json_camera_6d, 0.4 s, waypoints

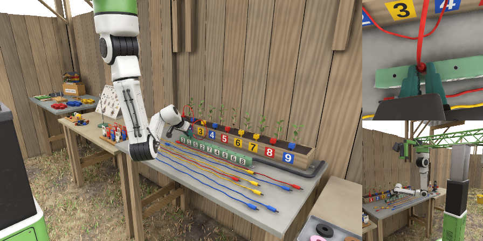R 50 80 1283, 48 52 70, 74 19 -65, 12. Base. Camera 538, -2 -95 -30
{"arm": {"position": [0.050, 0.080, 1.283], "rotation": [0.475, -0.830, 0.292, 0.737, 0.194, -0.648], "gripper": 0.012}, "base": [0.000, 0.000, 0.000]}

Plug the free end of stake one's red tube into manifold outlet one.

{"arm": {"position": [0.049, 0.104, 1.289], "rotation": [0.483, -0.822, 0.300, 0.737, 0.197, -0.647], "gripper": 0.001}, "base": [0.000, 0.000, 0.000]}
